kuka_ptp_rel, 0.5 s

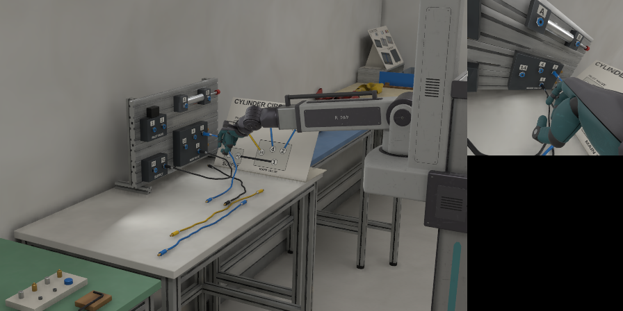R joints -5 83 48 -41 -41 76, 733 -3 128, 38 6 -92, 69 -69 24, 10, tips 18 27 104, 18 68 106, 7 36 86, -9 32 78, -18 32 70. Torso joints 697. Base. Camera -457 2199 809, 44 -86 -27, -89 -46 0

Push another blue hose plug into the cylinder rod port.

PTP_REL {A1 -2.97, A2 -3.01, A3 -20.2, A4 20.64, A5 5.87, A6 -26.18}
GRIP(9.8)
